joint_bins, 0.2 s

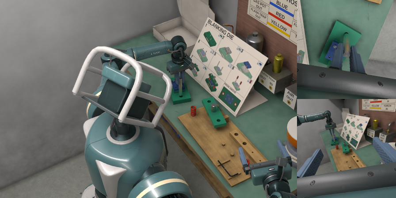R joints 25 19 18 123 -83 88 -34, 415 -166 336, 32 95 -7, 94 -31 11, 110. L joints 68 74 -65 87 -96 93 -76, 448 480 125, 0 0 -100, -100 -4 0, 15. Torso joints 357. Base. Camera -130 -765 1275, 23 70 -67, 92 -39 -9

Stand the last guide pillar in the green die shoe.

128 128 128 128 128 128 128 255 128 128 128 128 128 127 128 0 128 128 128 128
